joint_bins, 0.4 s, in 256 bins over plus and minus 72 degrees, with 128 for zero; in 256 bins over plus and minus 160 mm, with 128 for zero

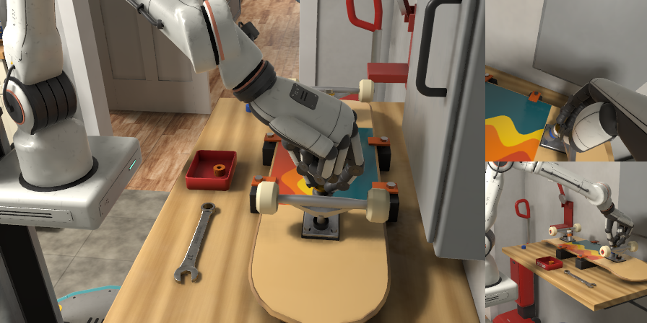R joints 30 11 103 28 44 -55, 641 -197 141, 7 21 -98, 99 -15 4, 6, tips 17 53 176, 34 77 177, 9 82 179, -15 61 81, -31 59 73. Torso joints 492. Base. Camera 647 -903 573, -16 85 -50, 99 16 -4

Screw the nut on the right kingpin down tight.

126 126 130 122 123 142 0 129 130 127 128 128 128 128 127 127 128 128 127 128 128 128 128 128 128 128
